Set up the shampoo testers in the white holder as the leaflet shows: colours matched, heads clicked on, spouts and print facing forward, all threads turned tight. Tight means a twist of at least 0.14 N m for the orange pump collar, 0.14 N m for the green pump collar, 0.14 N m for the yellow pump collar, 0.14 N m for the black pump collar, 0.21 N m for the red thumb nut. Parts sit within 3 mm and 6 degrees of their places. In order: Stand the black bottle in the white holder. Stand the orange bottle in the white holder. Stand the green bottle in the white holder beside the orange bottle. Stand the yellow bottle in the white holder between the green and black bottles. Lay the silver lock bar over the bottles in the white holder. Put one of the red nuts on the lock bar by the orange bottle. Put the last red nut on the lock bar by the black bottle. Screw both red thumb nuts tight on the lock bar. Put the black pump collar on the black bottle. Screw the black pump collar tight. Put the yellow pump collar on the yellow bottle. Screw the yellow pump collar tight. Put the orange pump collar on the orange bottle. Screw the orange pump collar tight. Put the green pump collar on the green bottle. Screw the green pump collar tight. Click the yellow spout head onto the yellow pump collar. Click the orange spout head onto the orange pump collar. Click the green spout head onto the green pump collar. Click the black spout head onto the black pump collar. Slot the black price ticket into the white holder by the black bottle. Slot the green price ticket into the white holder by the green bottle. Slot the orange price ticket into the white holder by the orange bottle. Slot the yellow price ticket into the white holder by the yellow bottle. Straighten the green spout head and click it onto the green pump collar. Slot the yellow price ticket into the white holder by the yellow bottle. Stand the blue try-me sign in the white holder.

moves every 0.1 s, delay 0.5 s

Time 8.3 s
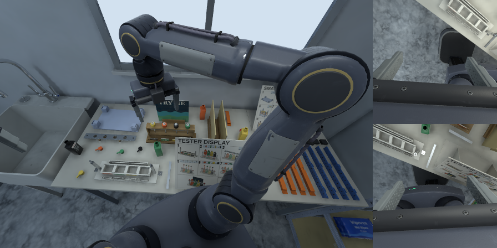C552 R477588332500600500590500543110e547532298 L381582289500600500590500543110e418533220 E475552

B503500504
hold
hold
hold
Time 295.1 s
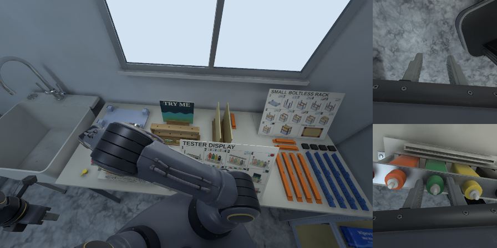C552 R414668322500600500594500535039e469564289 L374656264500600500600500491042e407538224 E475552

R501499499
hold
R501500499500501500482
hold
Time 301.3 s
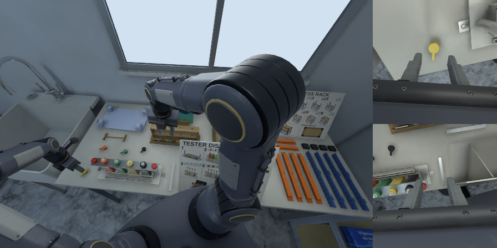C552 R484628341499600500600501493041e524530286 L359684320500600499590500457045e378573264 E475552

R552521513501473499500
R551524512501472500500
R551525512500472500500
R549524512500473499500
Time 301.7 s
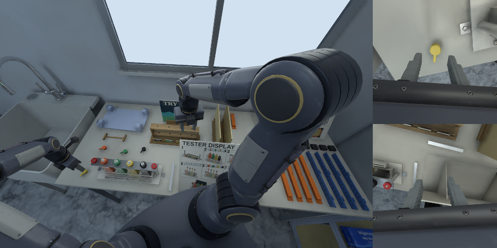C552 R507632347499600500595501530041e540530290 L359684321500600500590500457045e378573264 E475552

R541520511501477499500
R530515507501483500500
R515507503500491500500
R506502501
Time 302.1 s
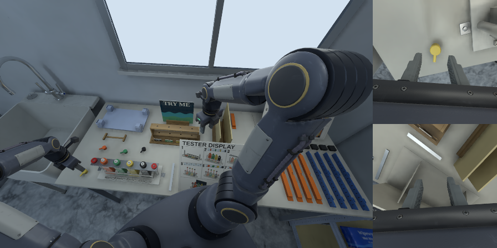C552 R528641353499600500576501565041e545532296 L359684321500600500590500457045e378573264 E475552

hold
R500499499
L501500499
L501507499
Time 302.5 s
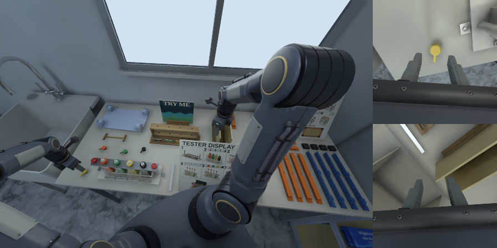C552 R541648356499600500558501582041e545533302 L359684320500600500590500457045e378573264 E475552

L501515499
L501521498
L500524498
L500523499
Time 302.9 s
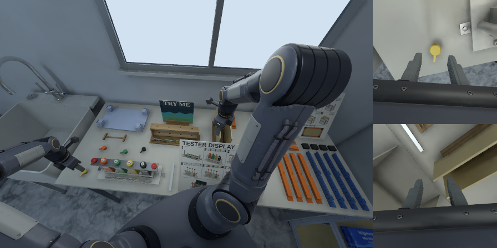C552 R541648356500600500557500582041e545533302 L359684320500600500590500457045e378573264 E475552

L501519500
L501510499
hold
L500499499
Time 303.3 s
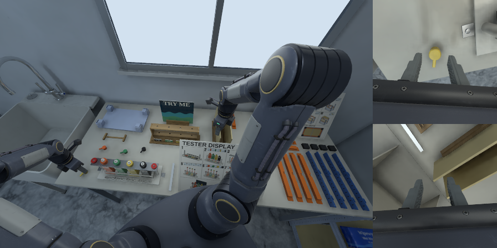C552 R541648356500600500557500582041e545533302 L359692320500600500590500457045e376578267 E475552

L500499499500500500470
hold
hold
hold
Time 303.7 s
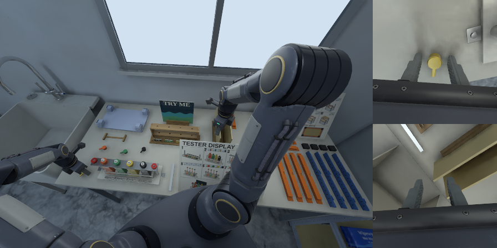C552 R541648356500600500558500582041e545533302 L359697320500600500590500457045e375582268 E475552

hold
hold
hold
hold
L501492500
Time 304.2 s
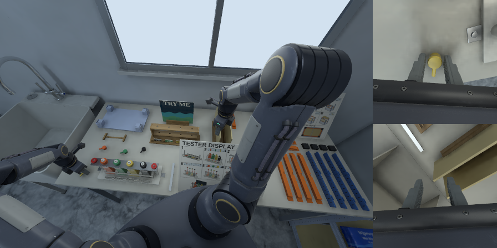C552 R541648356500600500558500582041e545533302 L359697320500600500590500457024e375582268 E475552

L501482500
L503465500500498500500e504479488
L506452499500496500500
L507444499500496500500
L510445499500496499500
L515447499500495499500
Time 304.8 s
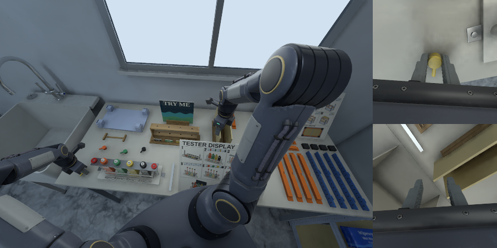C552 R541648356500600500558500582041e545533302 L359694320500600500590500457023e376580267 E475552

R501500499501499500500 L523452499500494500500
L536462499500494500500
R501499499500500500500 L546473499499494500500
L552483499499494499500
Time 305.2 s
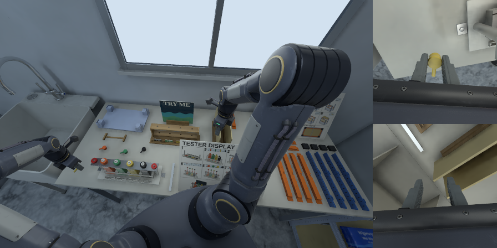C552 R541648356500600500558500582041e545534302 L361676320499600500592501462023e381566261 E475552

L554490499500494499500
L555494498500494500500
L557496498500494500500
L556497499500494499500
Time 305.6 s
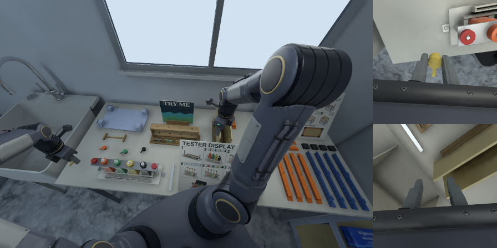C552 R541648356500600500557500582041e545533302 L375657320499600500596501471023e389554256 E475552

L556499499500494499500e514495509
L555500499500494500500e514496511
L554500498500494500500
L544499498500495499500
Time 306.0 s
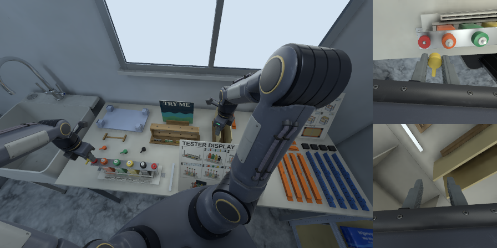C552 R541648356500600500557500582041e545533302 L398653320499600500598501479023e397548257 E475552

L532499499500497499500
L516499499
L505500499
hold
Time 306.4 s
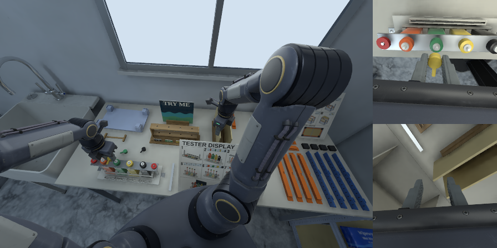C552 R541648356500600500557500582041e545533302 L419653320499600500599501487023e404545262 E475552

hold
L500499499
hold
L500500499
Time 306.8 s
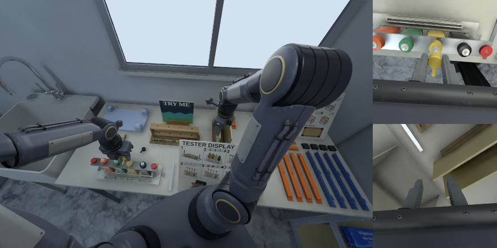C552 R541648356500600500557500582041e545533302 L430653320500600500600500491023e407544264 E475552

L500503499
L501507500
L501509500500501500500
L501511500
L500511499
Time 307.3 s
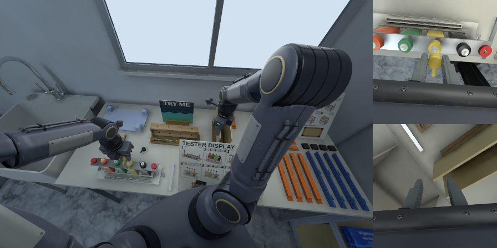C552 R541648356500600500557500582041e545533302 L430653320500600500600500491023e407545264 E475552

L500510499
L500509499
L500508499
L500508498
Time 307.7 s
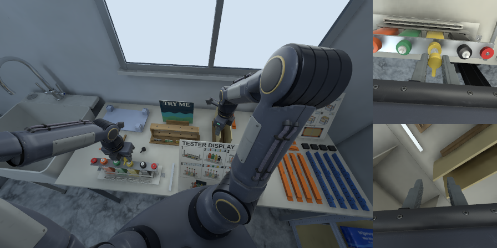C552 R541648356500600500557500582041e545533302 L430657320500600500599500490023e407546267 E475552

L500510498
L500510498
L500507499
hold
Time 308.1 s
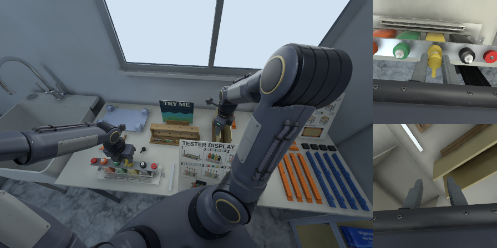C552 R541648356500600500557500582041e545533302 L430661320500600500599500490023e407547269 E475552

hold
L500504498
L500502498
L500499499
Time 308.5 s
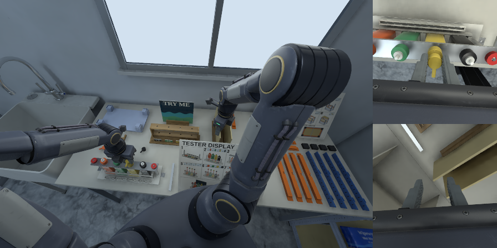C552 R541648357500600500557500582041e544533302 L430662321500600500599500490023e407548271 E475552

R500499499 L500497499
hold
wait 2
L501498499500500501513
hold
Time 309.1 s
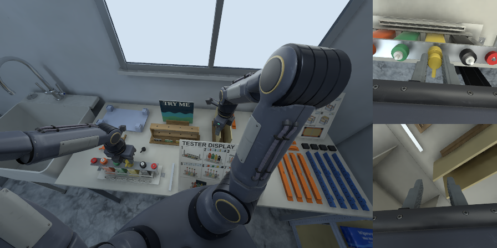C552 R541648356500600500557500582041e545533302 L430662320500600500599500490023e407548270 E475552

L500498499500500500500
L500498499
hold
hold
hold
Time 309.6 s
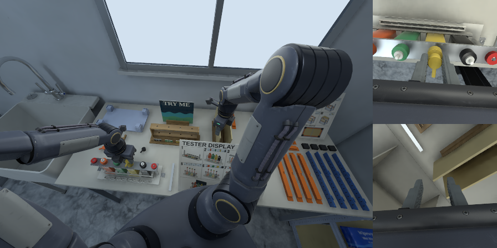C552 R541648356500600500557500582041e545533301 L430662320499600499599501490023e407548270 E475552

hold
hold
hold
L499500498
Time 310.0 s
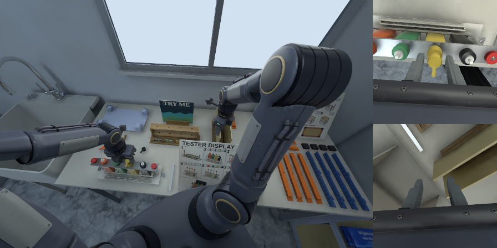C552 R541648356500600500557500582041e545533302 L430661320500600499599500490036e407548270 E475552

hold
hold
hold
L500500499500500500479
hold
hold
L500499499
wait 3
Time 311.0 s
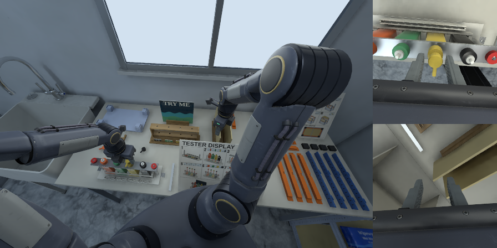C552 R541648356500600500557500582041e545533302 L430662320500600499599500490036e407548270 E475552

hold
L500498499
L500496499
L500494499
L500491499
L500487499
L500484498
L500487498
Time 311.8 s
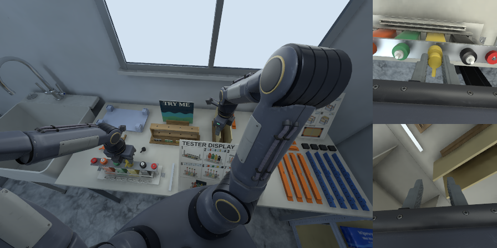C552 R541648356500600500557500582041e545533302 L430661320500600499599500490023e407548269 E475552

L500491499
L500495499
hold
L500499499
